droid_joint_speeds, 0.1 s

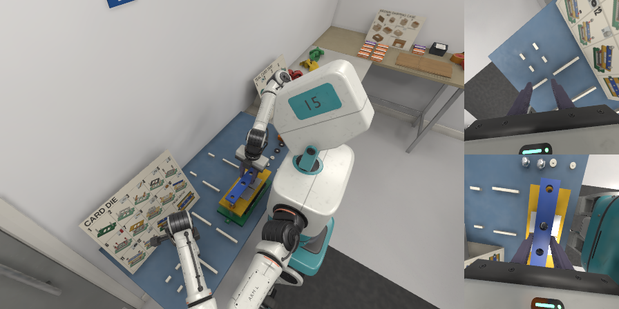R joints 121 13 -95 120 -66 78 16, 285 -2 1038, 7 0 -100, -100 5 -7, 44. L joints 136 90 -123 128 98 -101 98, 312 385 1001, 0 0 -100, 87 -50 0, 50. Torso joints 373. Base. Camera 39 569 1896, 33 -57 -75, -86 -51 2

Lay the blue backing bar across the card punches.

[0.00, -0.02, 0.00, 0.00, 0.00, -0.01, 0.02, 0.73, 0.00, 0.01, 0.00, 0.00, 0.00, 0.00, -0.01, 0.61, -0.001, 0.000, 0.000, 0.00]
